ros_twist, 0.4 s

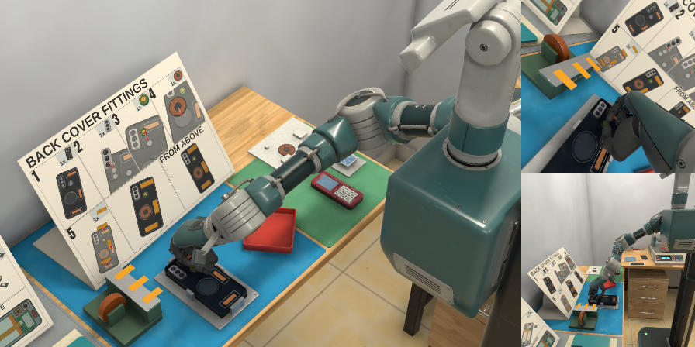R 491 159 26, -1 1 -100, 98 18 -1, 2, tips 18 34 106, 19 57 108, 7 44 67, -10 41 60, -21 40 54. Base. Camera -302 811 1294, 48 -52 -70, -74 -67 -1

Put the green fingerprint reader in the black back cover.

twist: {linear: {x: 0.006, y: -0.004, z: -0.016}, angular: {x: 0.00, y: 0.00, z: 0.00}}
gripper: {position: 0.000}
thumb: {thumb_x: 0.000, thumb_y: 0.000, thumb_z: 0.000}
index: {index_x: 0.000, index_y: 0.000, index_z: 0.000}
middle: {middle_x: 0.000, middle_y: 0.000, middle_z: 0.000}
ring: {ring_x: 0.000, ring_y: 0.000, ring_z: 0.000}
little: {little_x: 0.000, little_y: 0.000, little_z: 0.000}
cmd_vel: {linear: {x: 0.000, y: 0.000}, angular: {z: 0.000}}
